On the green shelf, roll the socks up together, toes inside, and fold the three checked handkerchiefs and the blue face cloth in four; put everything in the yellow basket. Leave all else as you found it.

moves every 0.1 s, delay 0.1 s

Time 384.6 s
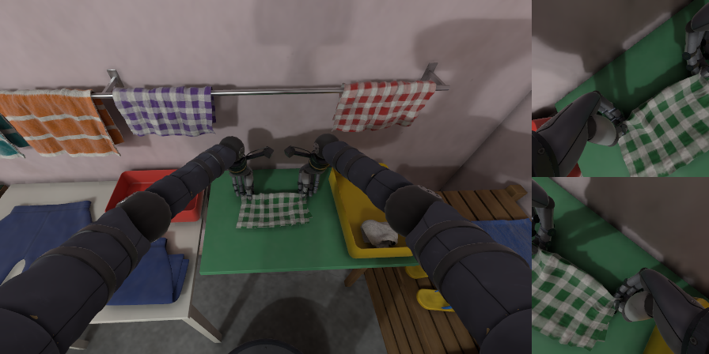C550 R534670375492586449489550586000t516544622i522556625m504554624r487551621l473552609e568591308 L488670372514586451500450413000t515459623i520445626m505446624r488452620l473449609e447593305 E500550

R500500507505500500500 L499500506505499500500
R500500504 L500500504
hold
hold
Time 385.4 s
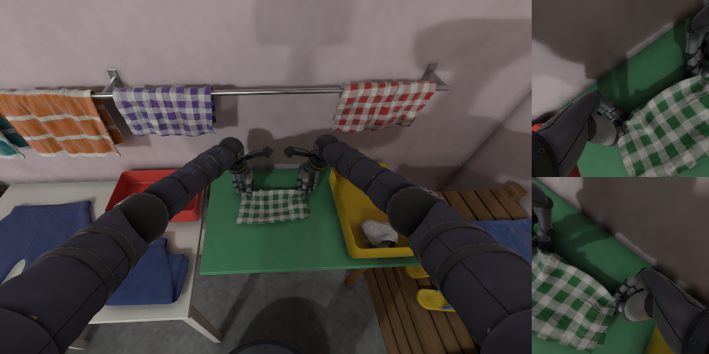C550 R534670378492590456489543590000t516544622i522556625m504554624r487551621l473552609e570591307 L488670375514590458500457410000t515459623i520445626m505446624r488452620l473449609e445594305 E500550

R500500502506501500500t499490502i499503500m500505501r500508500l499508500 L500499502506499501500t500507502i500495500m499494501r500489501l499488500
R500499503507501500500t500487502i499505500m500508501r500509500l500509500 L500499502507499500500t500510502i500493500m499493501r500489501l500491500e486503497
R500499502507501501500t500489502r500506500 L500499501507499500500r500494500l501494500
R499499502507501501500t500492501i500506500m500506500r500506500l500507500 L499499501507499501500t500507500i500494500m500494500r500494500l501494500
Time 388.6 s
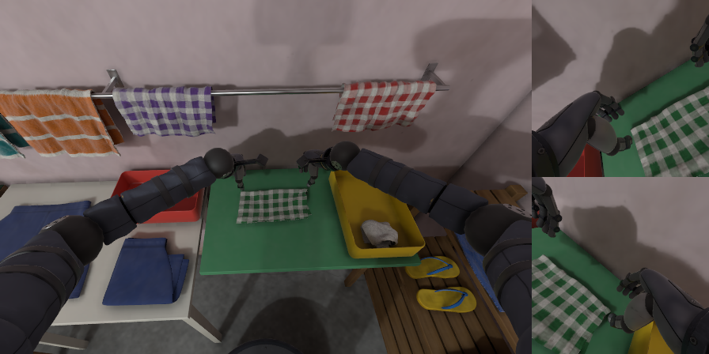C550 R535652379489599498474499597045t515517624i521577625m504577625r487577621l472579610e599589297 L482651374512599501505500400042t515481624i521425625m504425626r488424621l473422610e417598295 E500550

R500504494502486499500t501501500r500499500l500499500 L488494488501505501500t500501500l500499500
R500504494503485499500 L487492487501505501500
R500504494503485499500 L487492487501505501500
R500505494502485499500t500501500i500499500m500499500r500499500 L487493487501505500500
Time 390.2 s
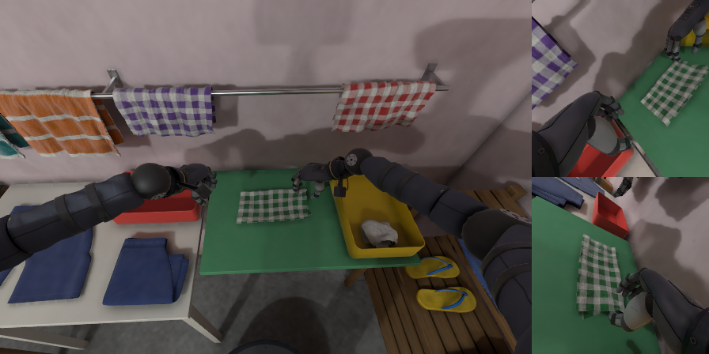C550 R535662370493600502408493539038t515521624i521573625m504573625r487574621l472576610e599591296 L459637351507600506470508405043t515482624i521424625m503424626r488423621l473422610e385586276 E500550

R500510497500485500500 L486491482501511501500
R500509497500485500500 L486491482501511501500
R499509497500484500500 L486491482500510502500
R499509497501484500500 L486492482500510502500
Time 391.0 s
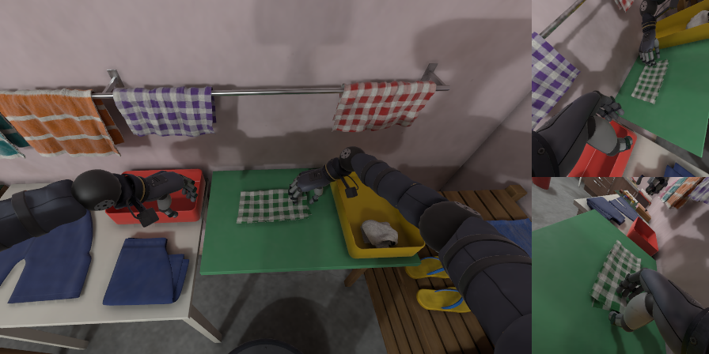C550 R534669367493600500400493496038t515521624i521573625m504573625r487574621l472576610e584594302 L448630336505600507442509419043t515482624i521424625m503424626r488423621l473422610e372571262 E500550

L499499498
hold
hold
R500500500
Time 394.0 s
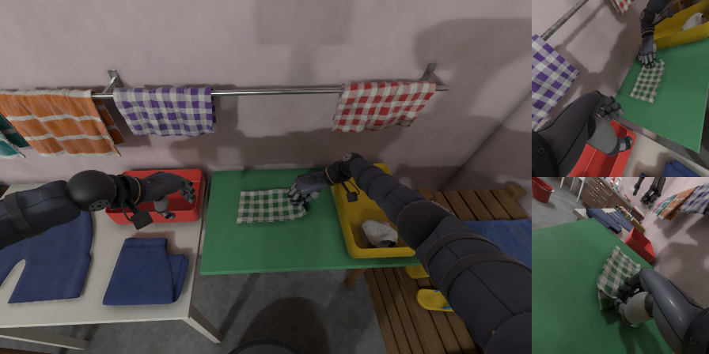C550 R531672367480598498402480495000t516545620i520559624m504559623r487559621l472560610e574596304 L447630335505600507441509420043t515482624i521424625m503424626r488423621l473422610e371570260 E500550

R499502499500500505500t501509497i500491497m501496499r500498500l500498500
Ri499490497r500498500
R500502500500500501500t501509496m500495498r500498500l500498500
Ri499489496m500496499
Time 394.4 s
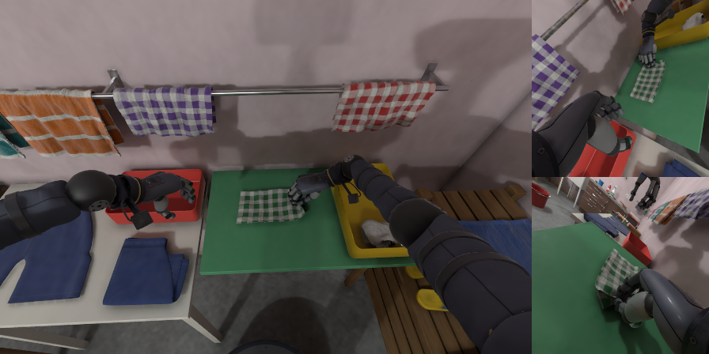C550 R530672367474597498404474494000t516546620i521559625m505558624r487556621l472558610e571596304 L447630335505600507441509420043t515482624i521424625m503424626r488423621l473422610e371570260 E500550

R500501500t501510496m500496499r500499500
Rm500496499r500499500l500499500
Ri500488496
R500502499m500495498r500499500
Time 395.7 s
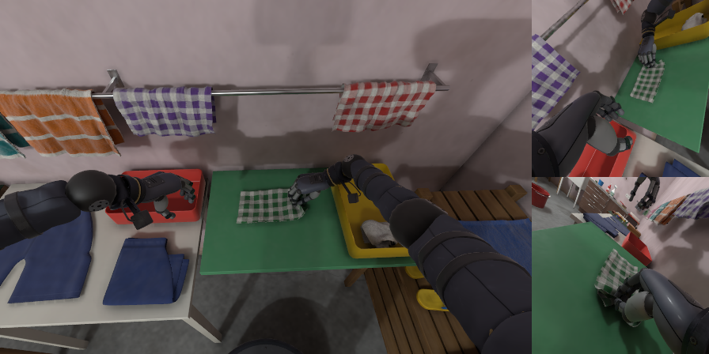C550 R530672367475597498403475494000t516546621i521560625m504557624r487553621l473555610e573596304 L447630335505600507441509420043t515482624i521424625m503424626r488423621l473422610e371570260 E500550

R492485499502500496500
R490485498501500496500
R489487499501500495500
R487488500502500494500
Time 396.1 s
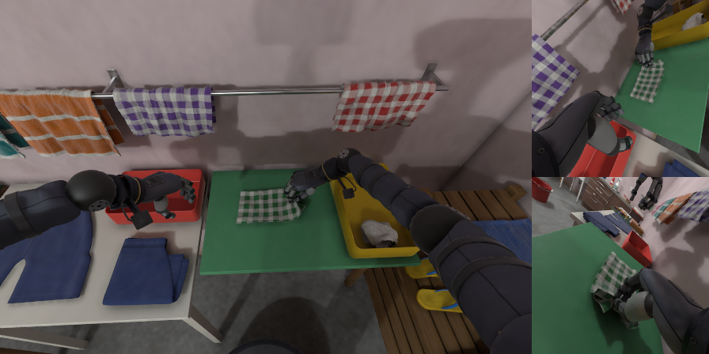C550 R526666366481598500402481494000t516546621i521560625m504557624r487553621l473555610e581596302 L447630335505600507441509420043t515482624i521424625m503424626r488423621l473422610e371570260 E500550

R486489499502500494500
R485490499502500494500
R485492499502500493500
R484492499502500493500
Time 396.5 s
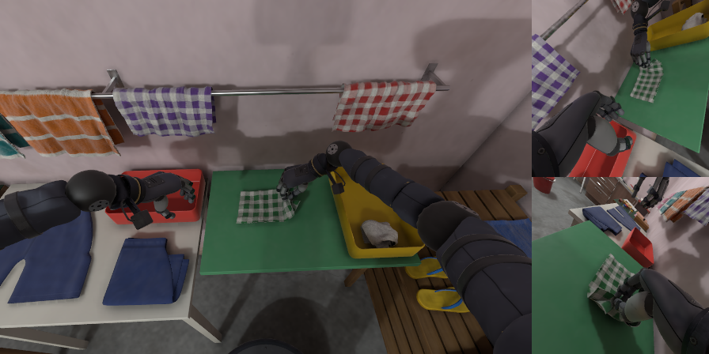C550 R521661366490600503401491494000t516546621i521560625m504557624r487553621l473555610e583594302 L447630335505600507441509420043t515482624i521424625m503424626r488423621l473422610e371570260 E500550

R484492499502501493500
R484493498502501493500
R483495499502500493500e492491508
R483497499502500493500e490490509
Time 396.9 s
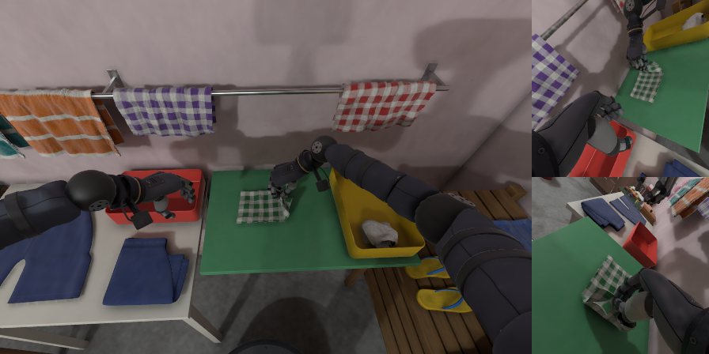C550 R514658365502600506400502494000t516546621i521560625m504557624r487553621l473555610e581591305 L447630335505600507441509420043t515482624i521424625m503424626r488423621l473422610e371570260 E500550

R483499499502501492500
R482501498501501492500
R483503498501500492500
R483504499502500492500
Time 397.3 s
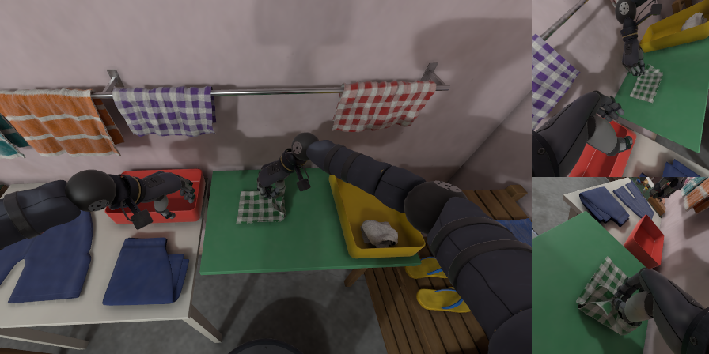C550 R507657365513599508401514495000t516546621i521560625m504557624r487553621l473555610e575587308 L447630335505600507441509420043t515482624i521424625m503424626r488423621l473422610e371570260 E500550

R482504499502501492500
R483505499502501492500
R484506498501501493500
R485508498501501494500
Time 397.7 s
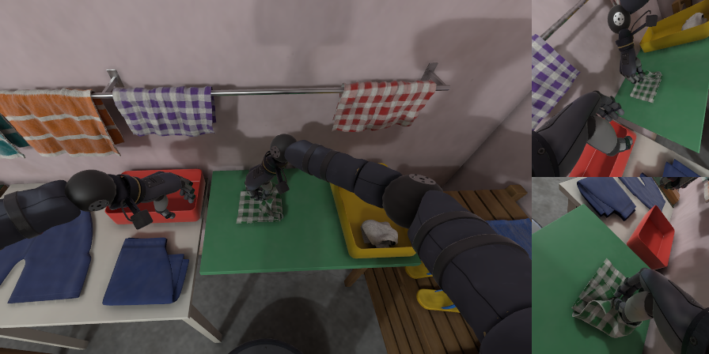C550 R500659364526596511404526497000t516546621i521560625m504557624r487553621l473555610e565586310 L447630335505600507441509420043t515482624i521424625m503424626r488423621l473422610e371570260 E500550

R486510499501500494500
R487511499500500494500
R487511498500500495500
R487512498501501495500
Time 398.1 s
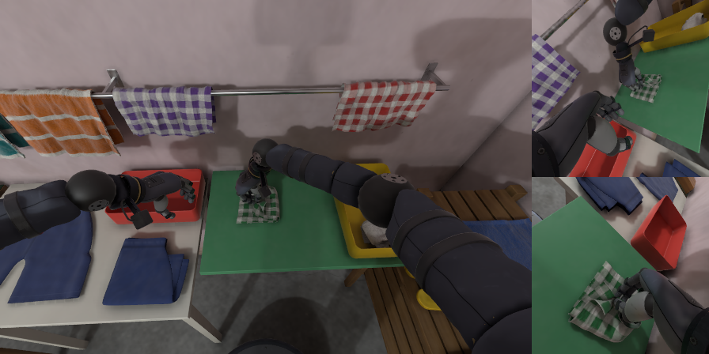C550 R494664364535593511406535498000t516546621i521560625m504557624r487553621l473555610e554586310 L447630335505600507441509420043t515482624i521424625m503424626r488423621l473422610e371570260 E500550

R489511499501501495500
R491508500500500497500
R494505500500500498500
hold
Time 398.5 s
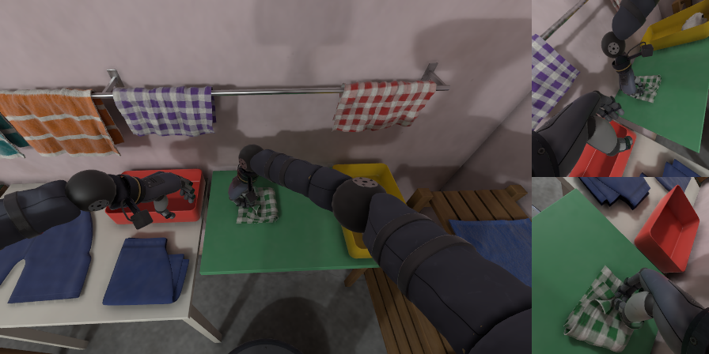C550 R489668363541590511409542499000t516546621i521560625m504557624r487553621l473555610e542587308 L447630335505600507441509420043t515482624i521424625m503424626r488423621l473422610e371570260 E500550

hold
hold
hold
R498499499500500502500
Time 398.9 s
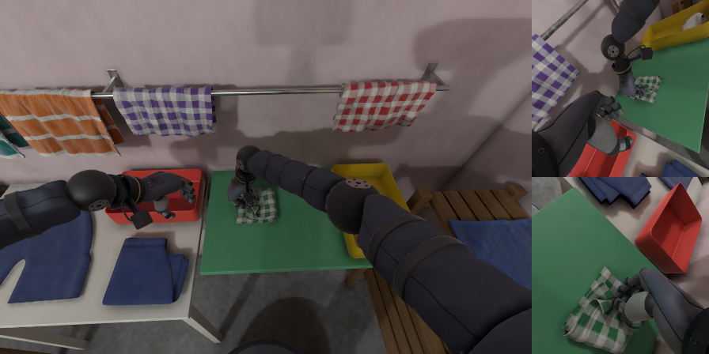C550 R488669363542590511409542499000t516546621i521560625m504557624r487553621l473555610e540587308 L447630335505600507441509420043t515482624i521424625m503424626r488423621l473422610e371570260 E500550

R495499499500499503500
R494499499500499504500
R494499499500500504500
R495499499500500504500
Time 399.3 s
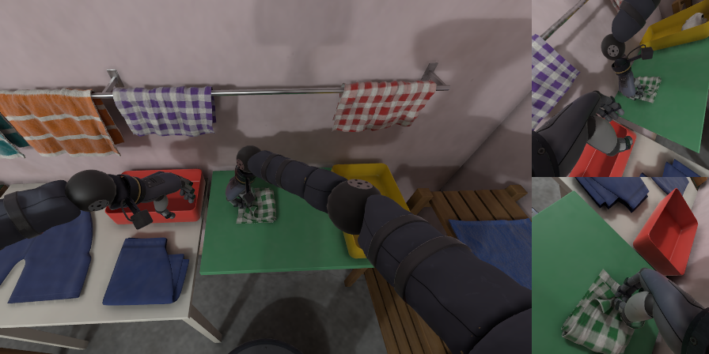C550 R486668363538592512408539498000t516546621i521560625m504557624r487553621l473555610e541587308 L447630335505600507441509420043t515482624i521424625m503424626r488423621l473422610e371570260 E500550

R495499499500500504500
R497499499
hold
hold
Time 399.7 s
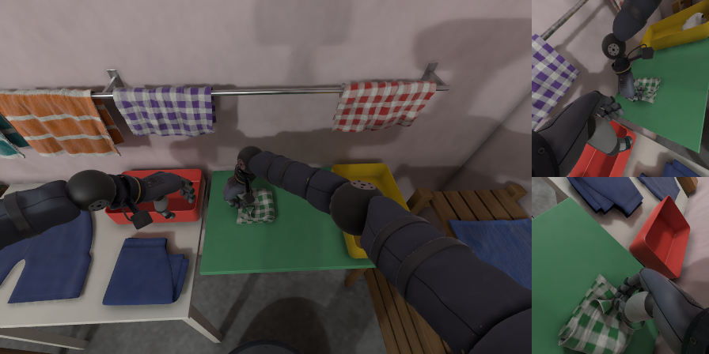C550 R484668363534593512406534498000t516546621i521560625m504557624r487553621l473555610e542588308 L447630335505600507441509420043t515482624i521424625m503424626r488423621l473422610e371570260 E500550

hold
R499500500500499502500
R498500500500499503500
R497499500500500504500t501506498i500490497m500497499r500501500l500502500
R496499499499500505500t500495502i500497499m500502500r500506500l500506500
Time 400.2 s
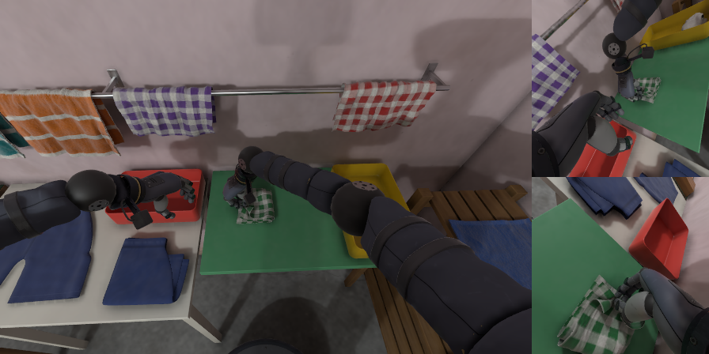C550 R484668363532594512405532497000t516546621i521560625m504557624r487553621l473555610e543588308 L447630335505600507441509420043t515482624i521424625m503424626r488423621l473422610e371570260 E500550

R496499499499499506500t499487503i500501500m500504501r500509500l500505499
R496499500500499506500t499486503i500503500m500506501r500508500l500506499
R496499500499500506500t499487502i500507501m500506501r500507500l500507500
R496499499499500506500t500494501i500504500
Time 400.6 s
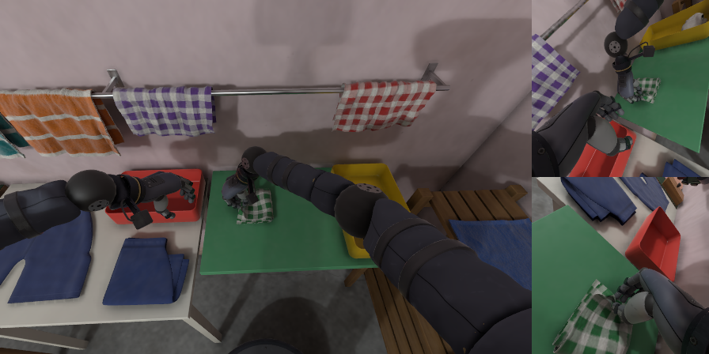C550 R481668362523597511403524496010t515536624i521560625m504560625r487561621l473560609e545590307 L447630335505600507441509420043t515482624i521424625m503424626r488423621l473422610e371570260 E500550

R496499499499499505500t500495500i500505500m500504500r500505500l500507500
R496499499499499505500i500503500r500503500l500504500
R496499500499499505500t500494500i500505500m500505500r500505500l500506500e502499500
R497499500499500505500t500497500m500503500r500503500l500503500e503497502
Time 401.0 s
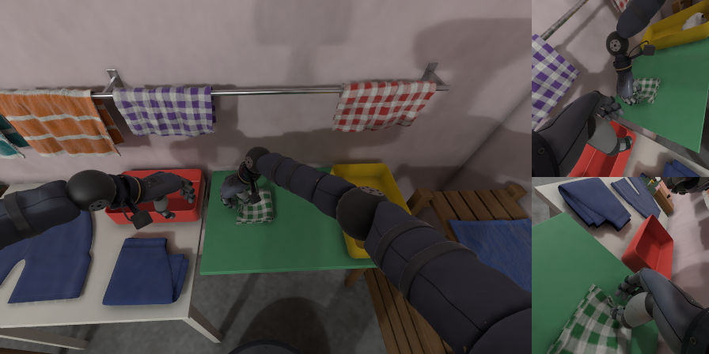C550 R479667362515598510401516495023t515528624i521566625m504566625r487567621l473568609e546591307 L447630335505600507441509420043t515482624i521424625m503424626r488423621l473422610e371570260 E500550

R497498500499500505500t500494500i500506500m500506500r500506500l500506500
R497498499499500505500t500497500i500503500m500503500r500503500l500503500
R496497500499500505500t500494500i500505500m500506500r500505500l500506500
R494496500499499505500t500496500m500503500l500503500
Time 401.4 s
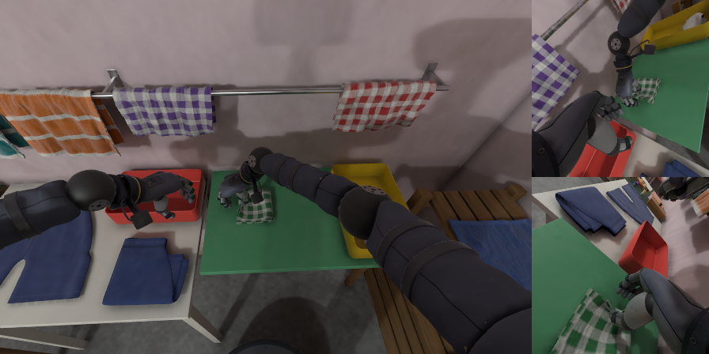C550 R477667362508599508400508495034t515523624i521572625m504571625r487572621l473574609e547591307 L447630335505600507441509420043t515482624i521424625m503424626r488423621l473422610e371570260 E500550

R493494500499499504500t500495500i500505500m500505500r500505500l500505500
R493492499498500504500e500496503
R495490500499500504500e503495504
R498489500499500503500
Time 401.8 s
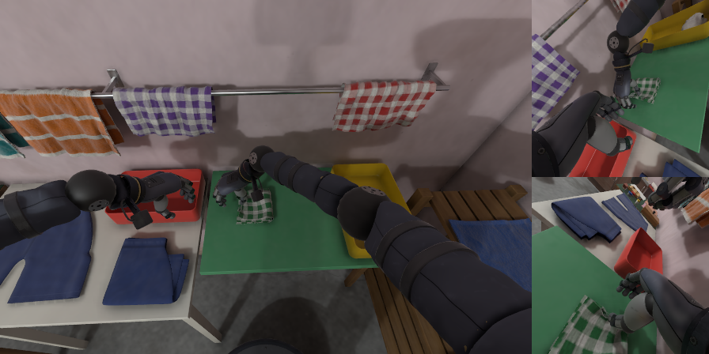C550 R474664362501600506400501494044t515518624i521576625m504577625r487577621l472579609e547590307 L447630335505600507441509420043t515482624i521424625m503424626r488423621l473422610e371570260 E500550

R499487500499500503500t500499500
R500487500499500502500
R502488500499500502500e510494504
R504488500499500502500
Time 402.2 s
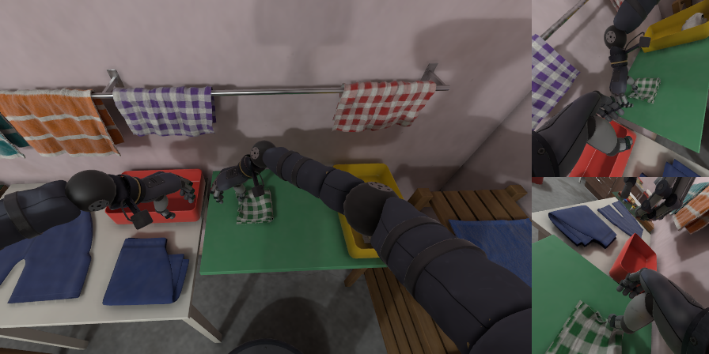C550 R473659362496600505400497494046t515516624i521577625m504577625r487578621l472580609e549589308 L447630335505600507441509420043t515482624i521424625m503424626r488423621l473422610e371570260 E500550

R506490500499500502500
R508491500499500502500
R510492501499500502500
R511492501
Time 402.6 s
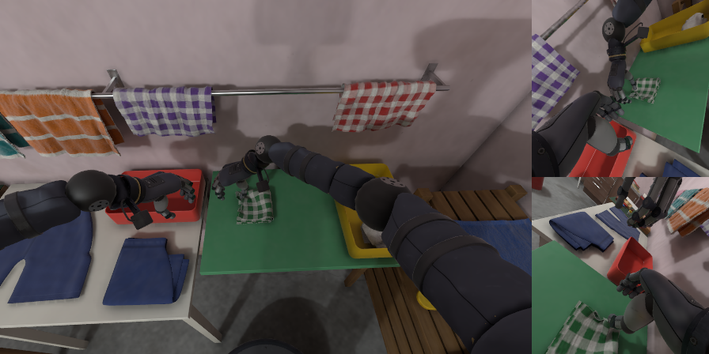C550 R476654362493600503400494494046t515516624i521577625m504577625r487578621l472580609e555587310 L447630335505600507441509420043t515482624i521424625m503424626r488423621l473422610e371570260 E500550

R512493501498500501500
R512493501498500502500
R511494500
R511494500499500501500
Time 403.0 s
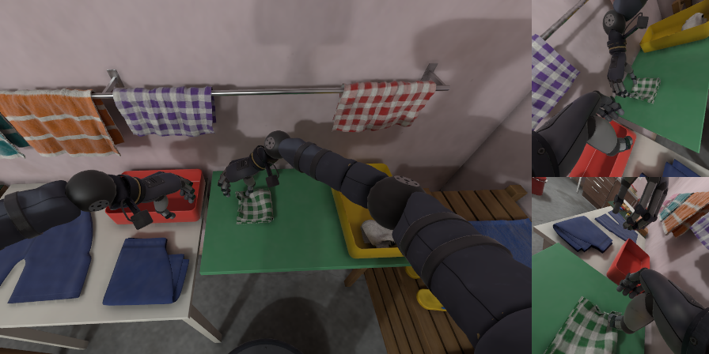C550 R481651362491600501401491494046t515516624i521577625m504577625r487578621l472580609e561587310 L447630335505600507441509420043t515482624i521424625m503424626r488423621l473422610e371570260 E500550

R509495501499500501500
R507496501499500501500
hold
hold
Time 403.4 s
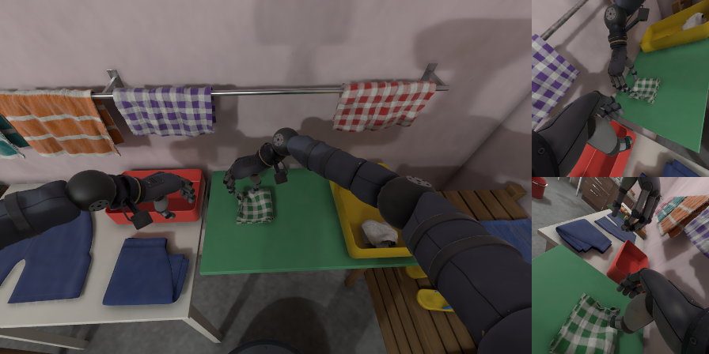C550 R484649363489599500401489494046t515516624i521577625m504577626r487578621l472580609e564587310 L447630335505600507441509420043t515482624i521424625m503424626r488423621l473422610e371570260 E500550

R500500500
hold
R501500500t500501500i500499500m500499500r500499500l500499500
R505502500
R511504500500500501500r500498500l500498500
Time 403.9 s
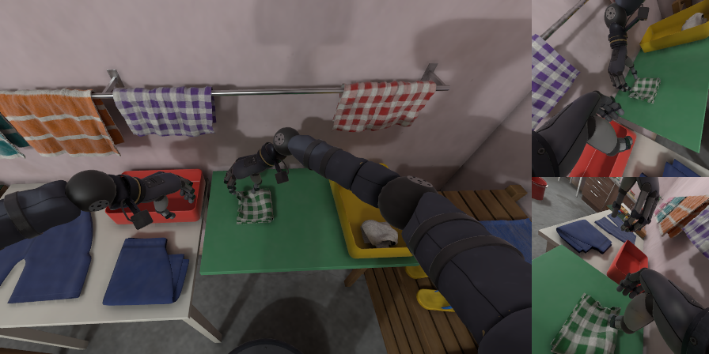C550 R485649363489599500401489494046t515516624i521577625m504577625r487578621l472580609e565587310 L447630335505600507441509420043t515482624i521424625m503424626r488423621l473422610e371570260 E500550

R517506501t500506500i500497500m500498500r500498500l500498500
R522508502500500501500t500503500i500497500m500496500r500497500l500497500
R523510501500500501500t500504500m500498500
R523511501500500501500t501509498i500495499m500496499r500497500l500497500
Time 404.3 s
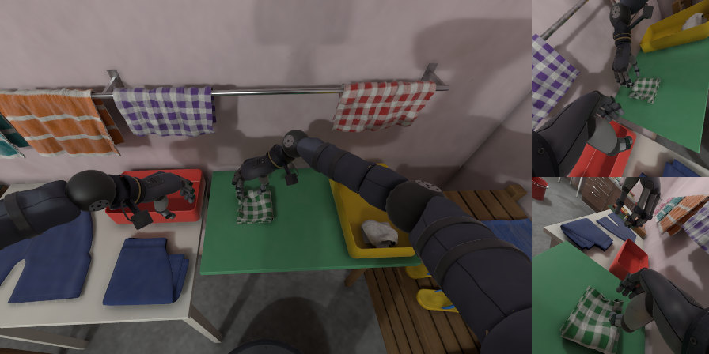C550 R492651363488599500401488494039t515520624i521574625m504575625r487575621l472577609e569589309 L447630335505600507441509420043t515482624i521424625m503424626r488423621l473422610e371570260 E500550

R521511502500500502500t500502500i500499500m500499500e510503497
R518514502t501507498i500495499m500497499r500498500l500498500
R516517501t500499500i500500501m501500500
R512519500t500506499i500497499m500498499
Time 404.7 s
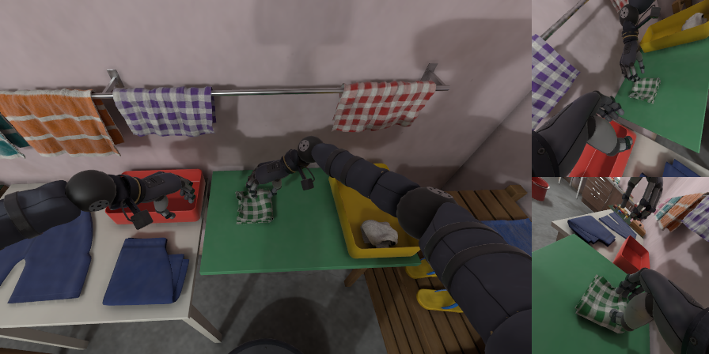C550 R501657364486599500401486494031t515525624i521571625m504572625r487572621l472574609e574591307 L447630335505600507441509420043t515482624i521424625m503424626r488423621l473422610e371570260 E500550

R509521500t499495502i500502501m500500501
R506522500500500501500i500501500
R504518500
R501513500t500498500
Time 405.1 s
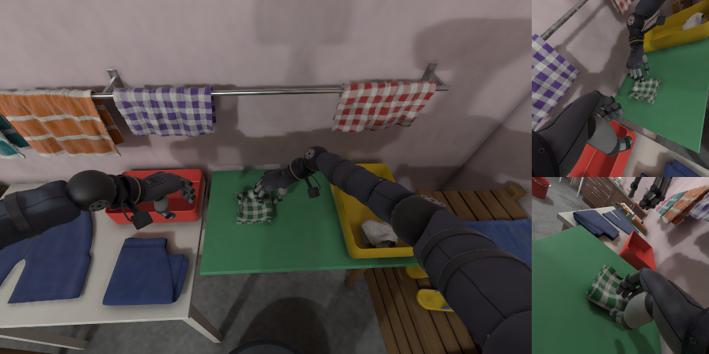C550 R505666364485599500401485494032t515524624i521571625m504571625r487572621l472574609e571595305 L447630335505600507441509420043t515482624i521424625m503424626r488423621l473422610e371570260 E500550

R501507501500500500500
R500502500
hold
hold
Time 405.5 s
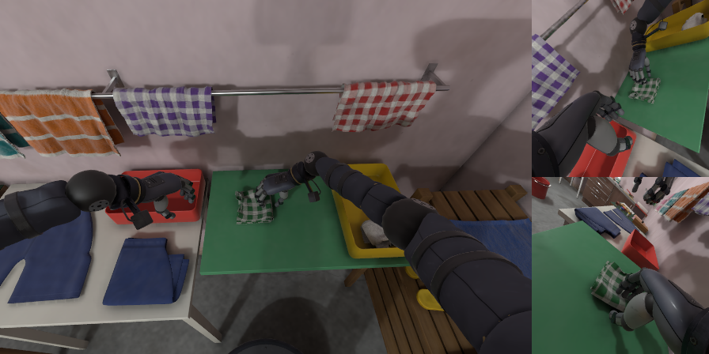C550 R505670364485599499401485494034t515522624i521571625m504571626r487572621l472574609e568596304 L447630335505600507441509420043t515482624i521424625m503424626r488423621l473422610e371570260 E500550

hold
R500503500
R500506500500500499500
R499506500
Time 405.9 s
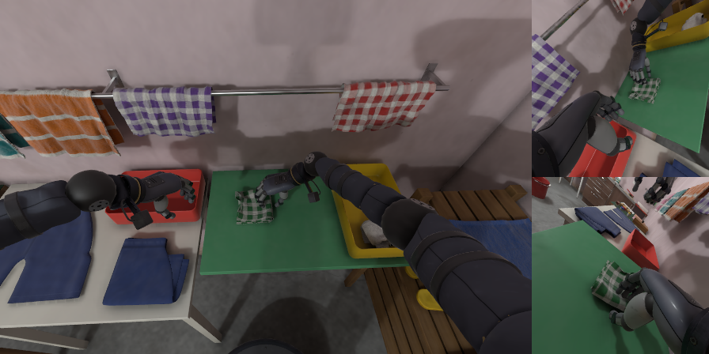C550 R505671364485599499401485494034t515522624i521571625m504571626r487572621l472574609e568596304 L447630335505600507441509420043t515482624i521424625m503424626r488423621l473422610e371570260 E500550

R499505500
R500504500
R500503499
hold
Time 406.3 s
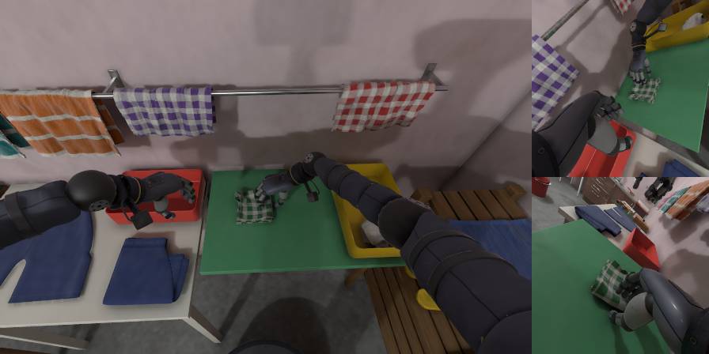C550 R505671365486599500401486494034t515522624i521571625m504571626r487572621l472574609e566596305 L447630335505600507441509420043t515482624i521424625m503424626r488423621l473422610e371570261 E500550

hold
hold
Rt500502500m500499499r500494500l500494500
R499503500499500502500t500508499i500496500m500497499
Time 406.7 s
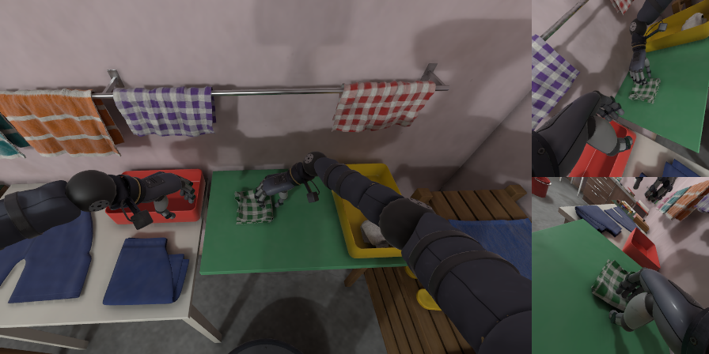C550 R505671365486599500401486494034t515522624i521571625m504571626r487572621l472574609e567596305 L447630335505600507441509420043t515482624i521424625m503424626r488423621l473422610e371570260 E500550

R498503500t501514497i500493499m500496499
R497503499499499502500t501519495i500491498m500495499r500498500l500498500
R497501499500499503500t501512497m500495499r500497500l500497500
R497499500500500504500t501510497i500494498m500495499r500497500l500497500
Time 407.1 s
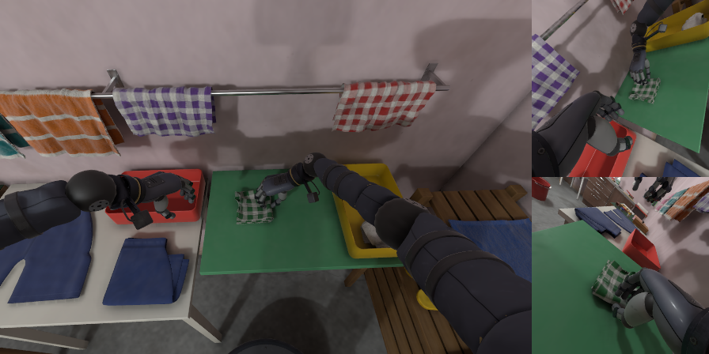C550 R505672364484599498402483494012t516538621i521563624m504566624r487566621l472568609e565596304 L447630335505600507441509420043t515482624i521424625m503424626r488423621l473422610e371570260 E500550

R498500499500500504500i500495499m500495499r500496500l500496500
R498502499500500504500t500505499
R498503500500500505500t500504500i500496500m500497500r500497500l500497500
R497504500500500506500t500504499i500496499m500497500
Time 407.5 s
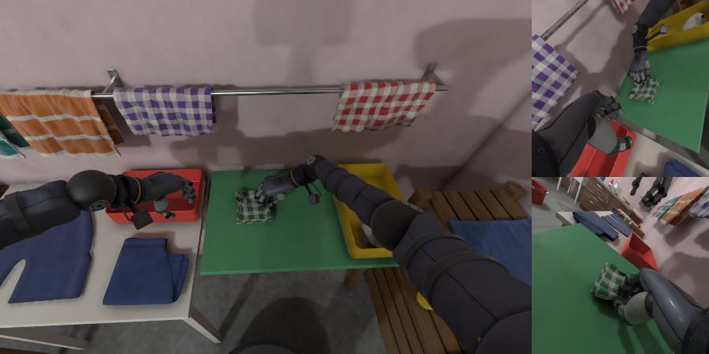C550 R503672364477597498403477494002t517543620i521559623m504561623r487561621l472563609e563597304 L447630335505600507441509420043t515482624i521424625m503424626r488423621l473422610e371570260 E500550

R497504500500500506500t500505498i500495499m500497500r500497500l501497500
R498504499499500505500t500506498i500494499m500497500r500497500
R499503499499500505500l500498500
R499503499500500504500t500507498m500497499l500498500
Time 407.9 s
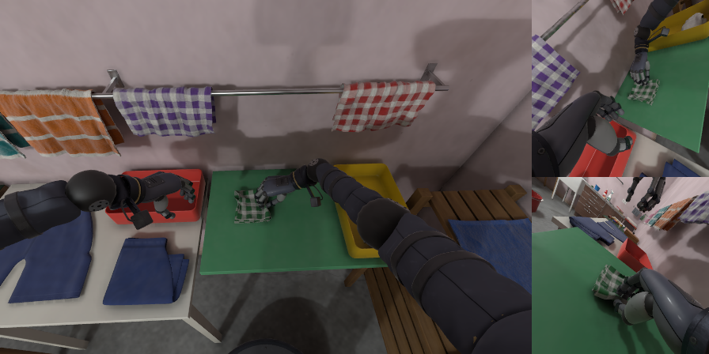C550 R502672365468595498405468494001t516543620i521559624m504559624r487558622l473560609e556596305 L447630335505600507441509420043t515482624i521424625m503424626r488423621l473422610e370570261 E500550

R499503499500500502500t501508498i499493498m500496499r500498500l500498500
R499502499l500498500
R500502499r500498500
Rt501509497i500491497m501496499l500498500
